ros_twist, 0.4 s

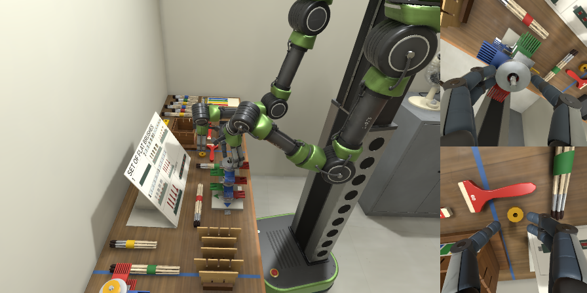R 484 -271 65, 0 0 -100, 28 96 0, 43, tips 0 -31 145, 12 30 147, -12 30 147. L 427 39 211, 0 0 -100, 29 -96 0, 59, tips 0 38 145, 12 -37 146, -12 -37 146. Base. Camera 641 749 808, -19 -79 -59, -98 21 4

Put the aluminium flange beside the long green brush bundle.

right_twist: {linear: {x: 0.000, y: 0.000, z: 0.000}, angular: {x: 0.00, y: 0.00, z: 0.00}}
right_gripper: {position: 0.043}
right_thumb: {thumb_x: 0.000, thumb_y: 0.000, thumb_z: 0.000}
right_index: {index_x: 0.000, index_y: 0.000, index_z: 0.000}
right_middle: {middle_x: 0.000, middle_y: 0.000, middle_z: 0.000}
left_twist: {linear: {x: 0.000, y: 0.000, z: 0.000}, angular: {x: 0.00, y: 0.00, z: 0.00}}
left_gripper: {position: 0.037}
left_thumb: {thumb_x: 0.000, thumb_y: -0.058, thumb_z: -0.018}
left_index: {index_x: 0.000, index_y: 0.043, index_z: -0.010}
left_middle: {middle_x: 0.000, middle_y: 0.043, middle_z: -0.010}
cmd_vel: {linear: {x: 0.000, y: 0.000}, angular: {z: 0.000}}
